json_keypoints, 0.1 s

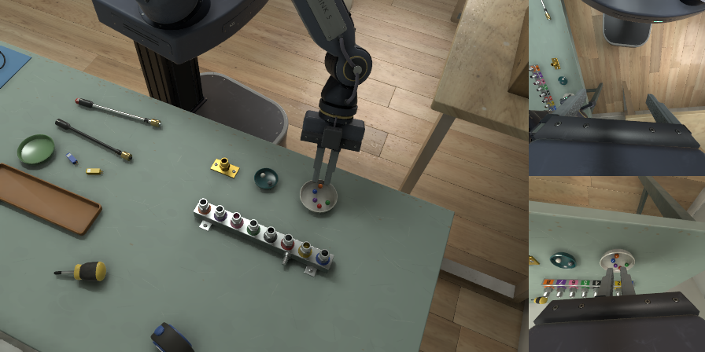R 569 -314 51, 19 -50 -84, 93 37 -1, 12. L 370 -75 333, 0 0 -100, 0 100 0, 110. Camera 725 -766 808, -28 44 -85, 83 56 2
{"right": {"points": [546.6, -253.0, 152.2, 554.2, -319.5, 51.3, 584.2, -307.6, 50.9]}, "left": {"points": [370.4, -74.8, 453.5, 370.3, -9.7, 333.6, 370.3, -139.7, 333.4]}}

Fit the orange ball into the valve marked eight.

{"right": {"points": [547.6, -250.2, 144.1, 554.2, -317.8, 43.8, 584.5, -306.7, 43.5]}, "left": {"points": [369.8, -75.0, 453.6, 369.8, -9.9, 333.7, 369.8, -139.9, 333.6]}}
